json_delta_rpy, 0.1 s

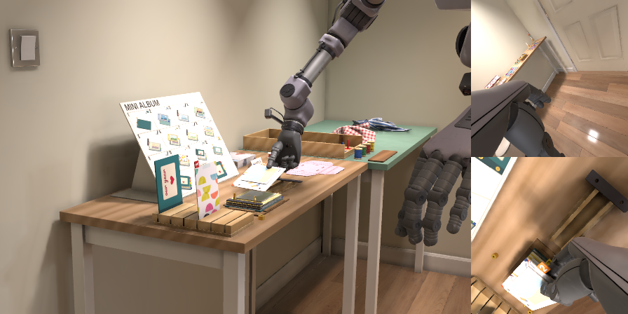R 234 -524 87, 79 55 -28, -18 -23 -96, 0, tips 15 39 124, 21 55 126, 5 54 125, -12 43 56, -28 40 51. L 592 425 239, 0 0 -100, -100 0 0, 96, tips 15 12 123, 26 -105 124, 5 -106 125, -16 -106 122, -40 -102 103. Base. Camera 1124 891 439, -47 -86 -19, -88 48 1

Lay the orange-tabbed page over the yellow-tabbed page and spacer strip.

{"right": {"position": {"x": 6.1, "y": 4.8, "z": -1.6}, "rotation": {"roll": 0.4, "pitch": 0.1, "yaw": 0.2}}}
